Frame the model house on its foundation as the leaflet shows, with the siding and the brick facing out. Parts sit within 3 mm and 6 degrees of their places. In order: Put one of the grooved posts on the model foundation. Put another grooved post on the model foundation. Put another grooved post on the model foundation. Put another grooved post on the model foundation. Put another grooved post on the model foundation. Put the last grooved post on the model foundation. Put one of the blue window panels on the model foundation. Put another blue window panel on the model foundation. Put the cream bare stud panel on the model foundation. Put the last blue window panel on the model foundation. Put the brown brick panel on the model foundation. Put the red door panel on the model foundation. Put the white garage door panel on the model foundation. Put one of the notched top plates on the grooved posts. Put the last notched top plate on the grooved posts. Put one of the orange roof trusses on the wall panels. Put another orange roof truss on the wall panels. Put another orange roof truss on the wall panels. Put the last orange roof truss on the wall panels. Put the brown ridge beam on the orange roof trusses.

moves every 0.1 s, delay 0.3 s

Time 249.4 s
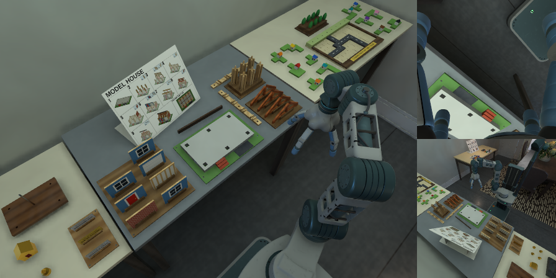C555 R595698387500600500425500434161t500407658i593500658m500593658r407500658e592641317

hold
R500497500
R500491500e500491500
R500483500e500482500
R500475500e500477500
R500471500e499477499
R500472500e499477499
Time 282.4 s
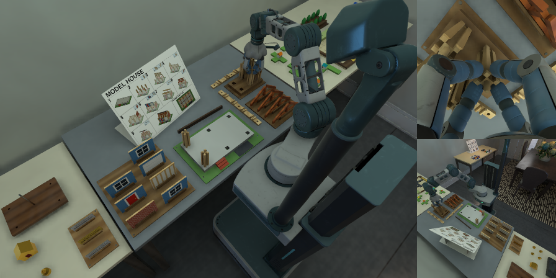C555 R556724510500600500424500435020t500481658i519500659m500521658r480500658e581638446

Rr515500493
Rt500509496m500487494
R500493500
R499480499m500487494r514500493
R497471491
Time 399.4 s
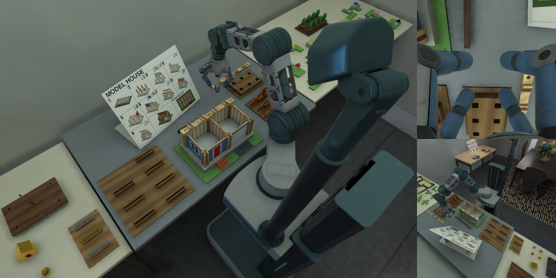C555 R512723484500600499506501600053t500464657i536500658m500536657r464500657e551631427

R510521548
R510522548
R509523546
R507523537501499500500
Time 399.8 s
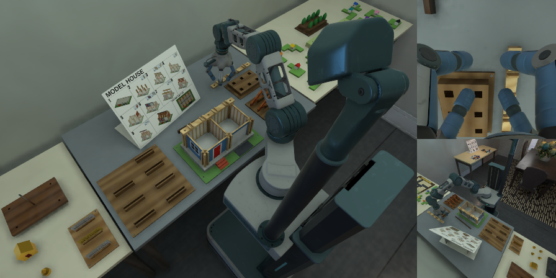C555 R516731502500600499507501600053t500464657i536500658m500536657r464500657e548642442

R504521523
R501516511
hold
hold
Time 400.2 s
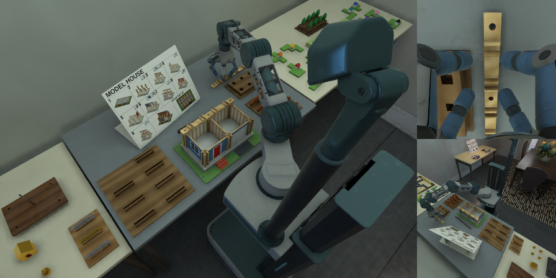C555 R521741521500600499506501600053t500464657i536500658m500536657r464500657e545658455

hold
R500500500
R500501500
R500508500
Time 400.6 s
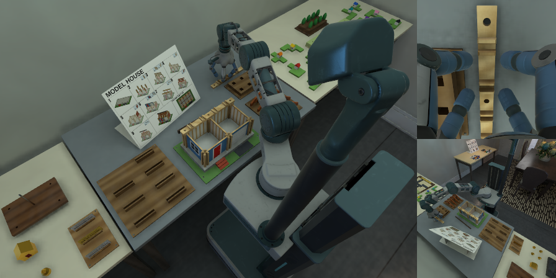C555 R521744523500600500506500600053t500464657i536500658m500536657r464500657e544662457

R499515500
R499518500e501512504
R500516500
R501510500
hold
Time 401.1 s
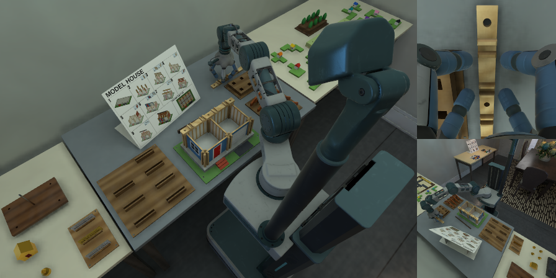C555 R521747523500600500506500600053t500464657i536500658m500536657r464500657e544664457

hold
hold
hold
Rt500504500i495500500m500495500r504500500
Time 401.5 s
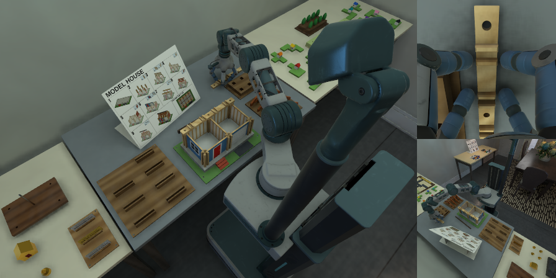C555 R521752523500600500506500600053t500464657i536500658m500536657r464500657e544666458

R500501500
Rt500505500i495500500m500495500
Rt500505500i495500500m500495500r504500501
Ri495500500m500495500
Rt500505500i495500500m500495500r504500500
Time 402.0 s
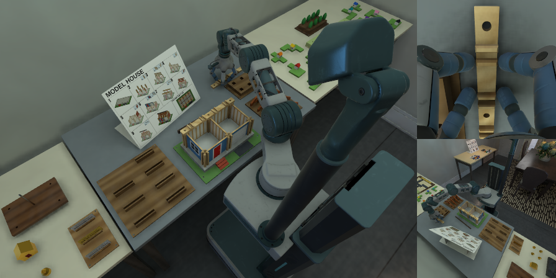C555 R521752523500600500506500600046t500468657i532500658m500532657r467500657e544666458

Rt500499500i499500500m500498500r505500500
Rt500499500m500500499r503500500
Rt500508497i488500495m500488495r511500496
Rt500516493i476500489m500477489r521500490
Rt500521490i469500483m500469484r530500483
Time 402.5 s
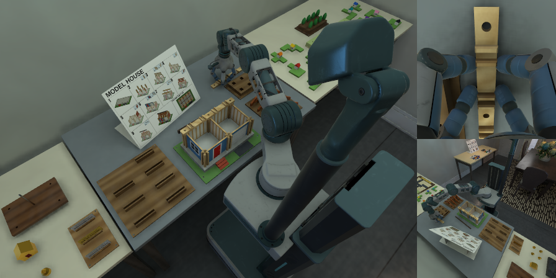C555 R520752523500600500506500600039t500471658i529500658m500528658r471500658e544667458

Ri471500484
Rm500472485
R500493498t500518492r528500485
R499481496
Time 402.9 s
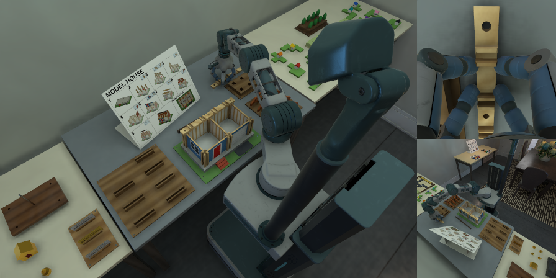C555 R521752523500600500506500600033t500474656i526500657m500525657r474500657e544667458

R498470487
R497465472
R496466458500501499500
R496469451
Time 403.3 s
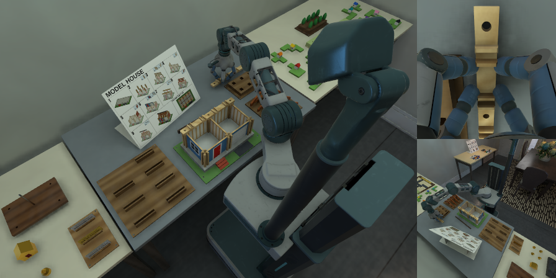C555 R520747522500600500506500600033t500474656i526500657m500525657r474500657e545664457

R495473448
R495474447
R495474447
R495474447
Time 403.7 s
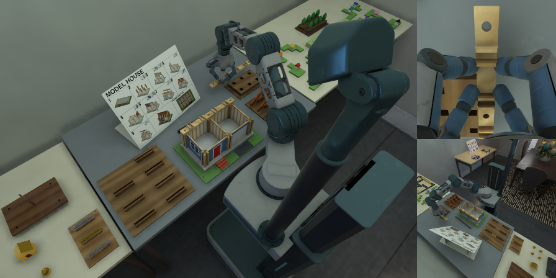C555 R519734504500600501507499600033t500474656i526500657m500525657r474500657e548646445

R495474447
R495474447
R494474447
R494475447
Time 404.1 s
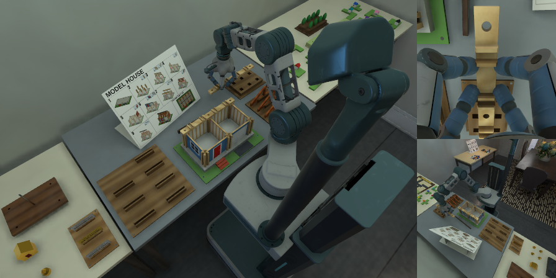C555 R517723482500600501507498600033t500474656i526500657m500525657r474500657e553631428

R494475447
R494475447499501500500e522492470
R494477446e523494474
R495481445
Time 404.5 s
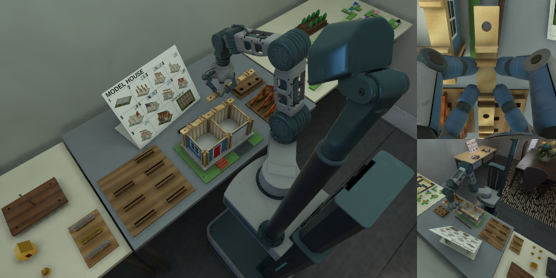C555 R515713460500600501507499600033t500474656i526500657m500525657r474500657e560623412

R494487443
R493494442
R494500442
R494506442499500499500
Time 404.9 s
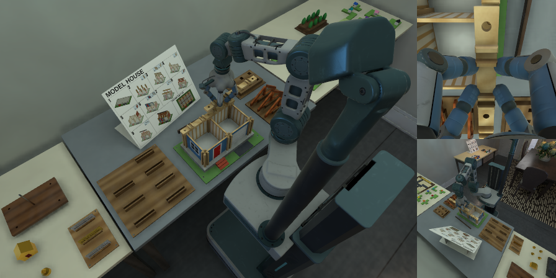C555 R513704438500600502508498600033t500474656i526500657m500525657r474500657e570620400

R493510443
R493513444
R495515454
R497518469
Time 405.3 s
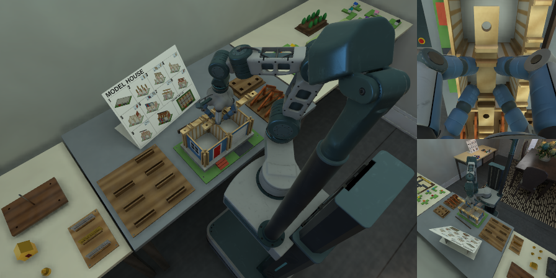C555 R510705414501600502508498600033t500474656i526500657m500525657r474500657e577620396

R498515484
R499507494
R499501498m499472484
hold
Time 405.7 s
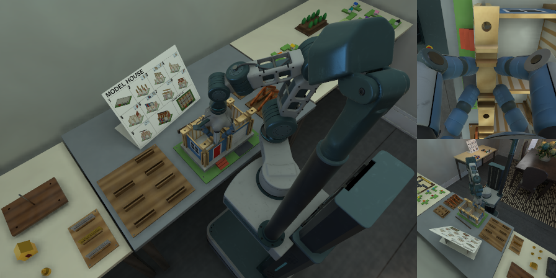C555 R509712397501600502508498600033t500474656i526500657m500525657r474500657e576621399

Rm499472484
Rm499472485
Rm499472485
R501501501m499472485
R501504501m499472484
R501508501m499472484
R501511501i471501484m499472484r527501485
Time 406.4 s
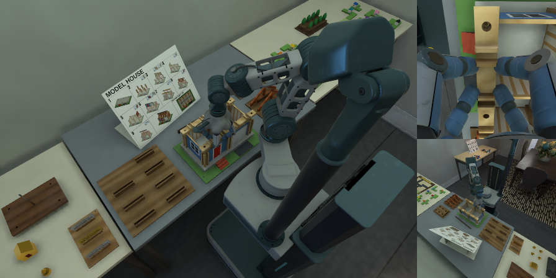C555 R508713396501600501508499600033t500474656i526500657m500525657r474500657e575621399

R500513501i471501484m499472484r527501485
R500513500i471501485m499472485
R500510500i471501485m498472485
R500505500i471501485m498472485
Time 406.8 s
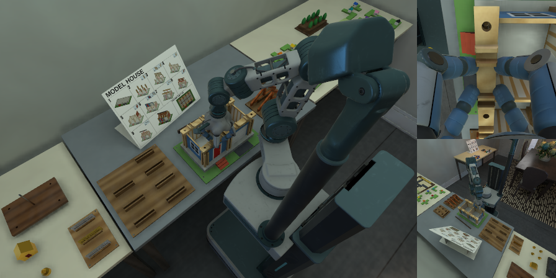C555 R509716397501600501508499600032t500474656i526500657m500525656r474500657e574620399

Ri472501484m498472484r528501485
Ri472501484m498472484r528501485
Ri472501485m498472485
Rt500513494i478501489m499478489r521501490
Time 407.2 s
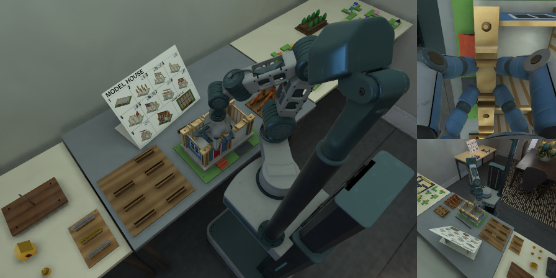C555 R509719397501600501508499600032t500474656i525500657m500525656r474500657e572620398

Rt500505498i492500497m500492497r507500497
R500500500t500499500i501500500m500501500r499500500
Rt500497500i503500500m500503500r497500500
Rt500495500i505500500m500505500r495500500
Rt500487500i513500500m500513500r488500500
Rt500486501i515500500m500514500r487500500
Rt500492501i509500500m500509500r492500500
Rt500499500i503500500m500503500
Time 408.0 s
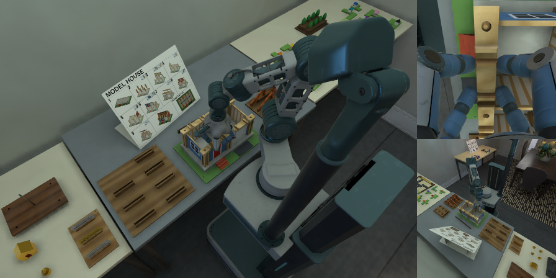C555 R509719397501600501508499600042t500469656i530500657m500530657r469500657e572620398

R500497500t500507500i492500500m500493500r507500500
R500487500t500512500i489500500m500489500r511500500
R502476502500499500500t500511500i489500500m500489500r511500500
R510470511500494500500t500511500i489500500m500489500r511500500
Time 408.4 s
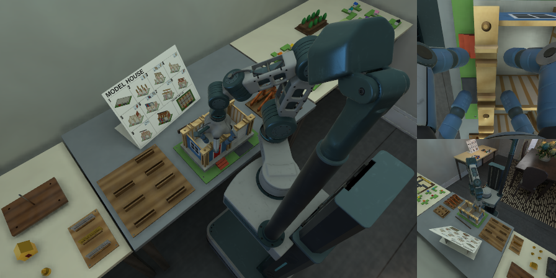C555 R509719397501600501508499600062t500459657i541500657m500540657r459500657e572620398

R519471522499489500500t500503499i494500499m500495499r505500499
R528483532499483500500t500509496i485500494m500486494r515500494
R533496539500480500500t500502499i496500499m500497499r504500499
R536504541501478499500t500509497i488500495m500488495r512500495
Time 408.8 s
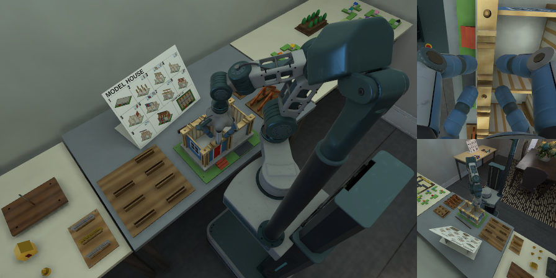C555 R511709400500600501502499600036t500473657i528500657m500528657r472500657e578621398

R536506541501478499500t500498502i504500503m500504503r496500503
R536507541500478499500t500502500i495500499m500495499r505500499
R536508542500478500500t500495502i506500503m500506503r494500503
R536509542501478500500t500504498i493500497m500493497r507500497
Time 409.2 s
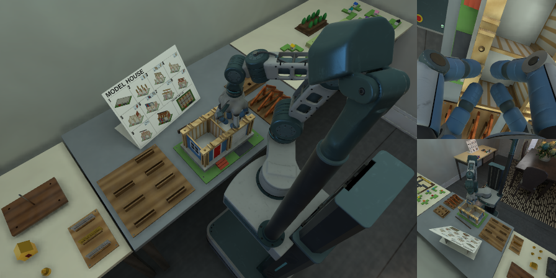C555 R525708416500600500473500596020t500479655i518500654m500519654r482500654e589622392

R536510541501478500500t500497502i506500503m500505503r494500503
R536511541501478499500i505500502
R536511541501478499500
R536511541501478500500e497499518
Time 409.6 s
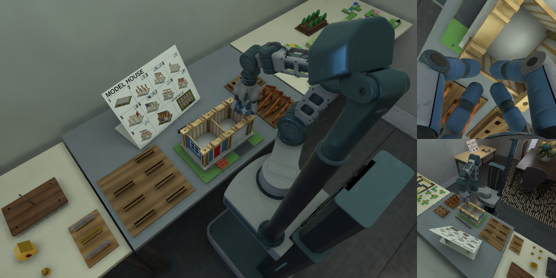C555 R540711433500600499444500583021t500479655i518500655m500518654r482500654e590621387

R535511541501478500500
R536512541501478500500m500501500
R535512541501478499500
R535512541501479499500
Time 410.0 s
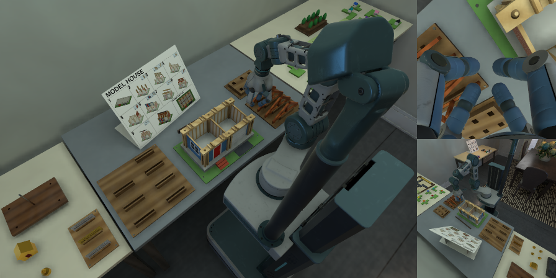C555 R554715450499600499421500561029t500475658i524500657m500524657r476500658e587620392

R535512541502479500500
R534514540502479500500
R531516537501480500500
R522521526501486499500
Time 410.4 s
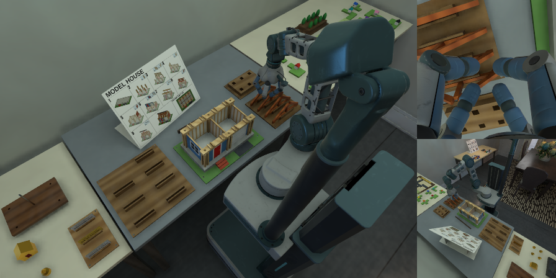C555 R569720467500600499406500533030t500475658i524500657m500524657r476500658e587622404

R513525515501492499500
R505524506
R501519502
R499510500
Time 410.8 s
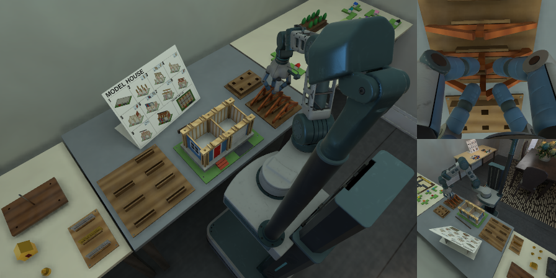C555 R580727479500600499400500510030t500475658i524500657m500524657r476500658e589626416

R499503500
hold
hold
R500501500t500505500i496500500m500495500r505500500
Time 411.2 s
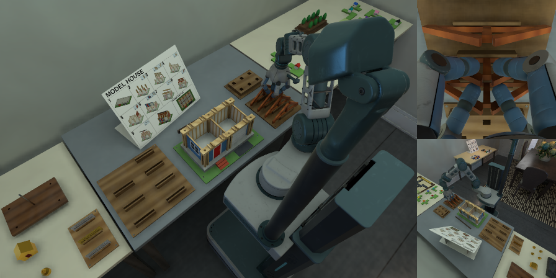C555 R581734480500600500400500508030t500475658i524500657m500524657r476500658e588629421

R500502499
Rt500505500i496500500m500495500r506500500
Rt500505500i496500500m500495500r506500500
Rt500505500i496500500m500495500r506500500
Rt500506500i496500500m500495500r506500500
Rt500500499i495500500m500499500r501500499
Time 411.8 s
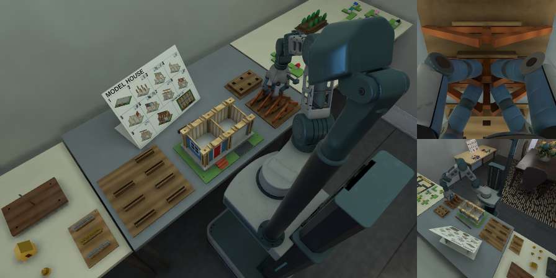C555 R581734480500600500400500508021t500480658i521500657m500520657r480500658e588629421

Rt500505497i494500497m500493497r508500496
Rt500509495i488500494m500487493r515500492
Rt500513493i484500490m500481489r520500489
Rt500512494
R500493500m500483490
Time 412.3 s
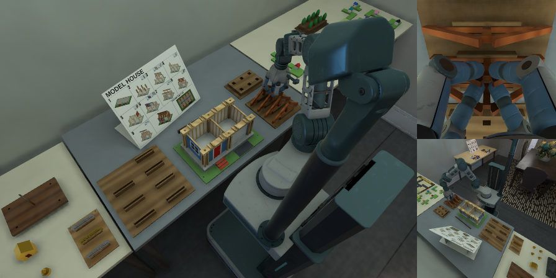C555 R581734480500600500400500508015t500483658i517500658m500517658r483500658e588629421

R499482500m500484491
R495469496500498500500
R488461490500494500500
R479458483500490500500
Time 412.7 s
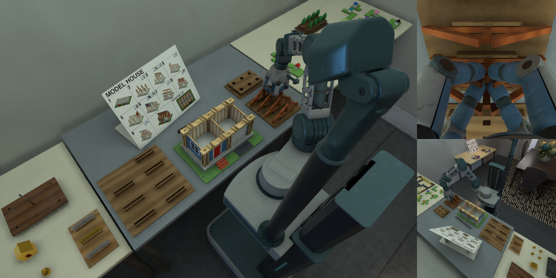C555 R581733480500600500400500508011t500485657i516500656m500515657r485500657e588628420

R472461476499486500500e500490470
R469465473499484500500
R468466472499483500500
R466467471499483500500
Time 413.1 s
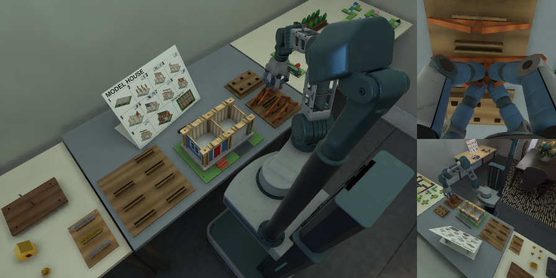C555 R576719477500600501400500501011t500485657i516500656m500515657r485500657e588624411

R464469470499482500500
R464472469499481500500
R463476469499481500500
R462480468499481500500
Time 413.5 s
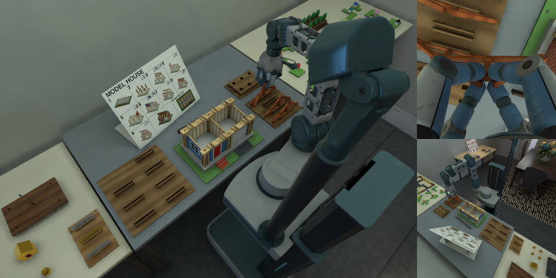C555 R563704465500600501403501477011t500485657i516500656m500515657r485500657e588621399

R462483468499481500500
R461486468499480500500
R461488468499480500500
R462490468499481501500
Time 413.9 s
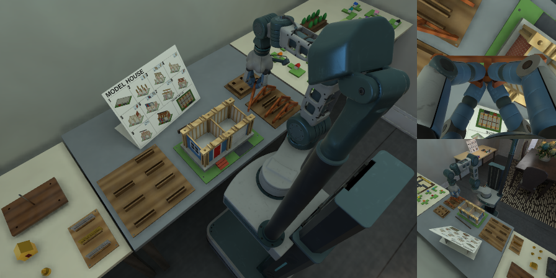C555 R548694452500600501412501452011t500485657i516500656m500515657r485500657e588620392

R463492468499481501500
R462495468499481500500
R462498468499481500500
R462501469500481500500
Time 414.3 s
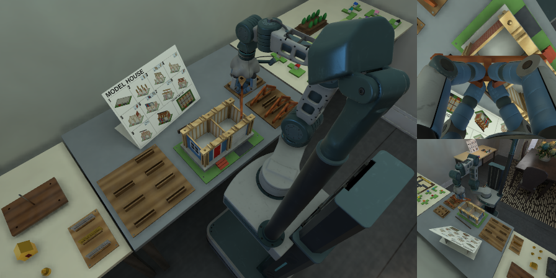C555 R534689440501600501426501432011t500485657i516500656m500515657r485500657e587620391

R463503469500481501500
R462507468499481500500
R462510468499481500500
R462513469500481500500
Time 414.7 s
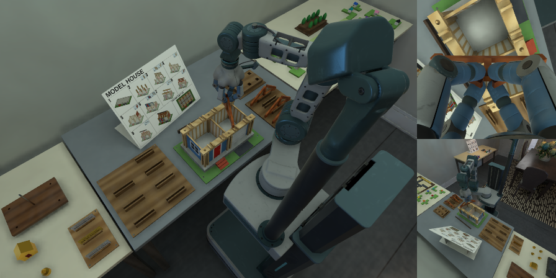C555 R517687425500600501450501413011t500485657i516500656m500515657r485500657e582620394

R464516470500481501500
R471517475499485501500
R481518484499490501500
R491514492500495501500
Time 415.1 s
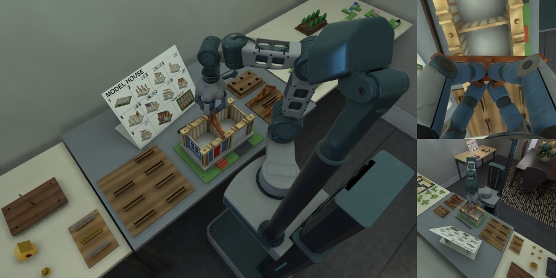C555 R501691412501600501476501403011t500485657i516500656m500515657r485500657e571620398

R497507497
hold
hold
hold
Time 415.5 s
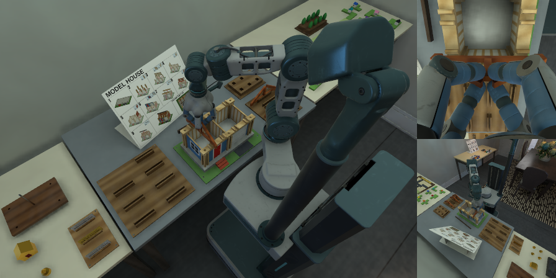C555 R492697404500600500492500400011t500485657i516500656m500515657r485500657e562620398

hold
R500502501500500501500t500510495i486499492m499484491r519499489
R501505501500501502500i486499492m499484491r519499489
R501507500i486499492m499484491r519499489
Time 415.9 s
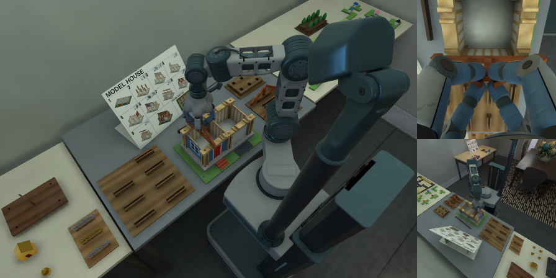C555 R492698404500600500492500400011t500485657i516500656m500515657r485500657e562620398

R500508500500500501500i485499492m499484491r519499489
R500508500i485499492m499484491r519499489
R500507500i485499492m499484491r519499489
R500504500i485499492m499484491r519499489
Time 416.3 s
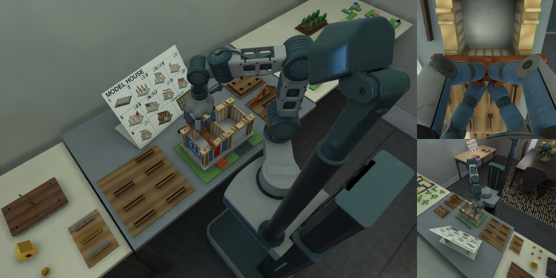C555 R492700404498600500491500400011t500485657i516500656m500515657r485500657e563620398

Ri485499492m499484491r519499489
Ri485499492m499484491r519499489
Ri485499492m499484491r519499489
Ri485499492m499484491r519499489
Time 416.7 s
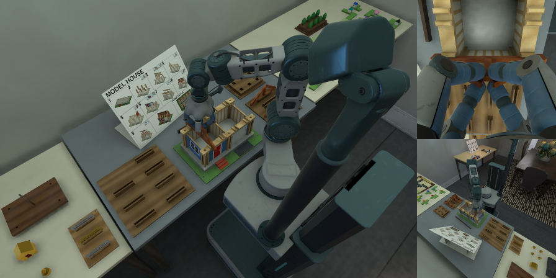C555 R492703404498600500492500400013t500484657i516500657m500516657r485500658e563620398

Rt500505498i493499497m499492496r510499495
Rt500501500i499500500m500501500r501500500
R500499500t500498500i502500500m500502500r498500500
Rt500496500i504500500m500504500r496500500
Rt500493500i508500500m500507500r492500500
Rt500492500i509500500m500508500r491500499
Rt500495500i505500500m500506500r494500499
R500498500m500503500
R500487500
R503476502500501500500i499500500
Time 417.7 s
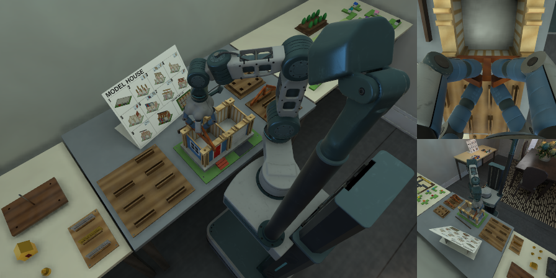C555 R492703404498600500492500400026t500477657i523500657m500522657r478500658e563620398

R514474509500506500500i499500501r501500501
R526480518499512500500
R536493524499517500500
R540507528499519499500
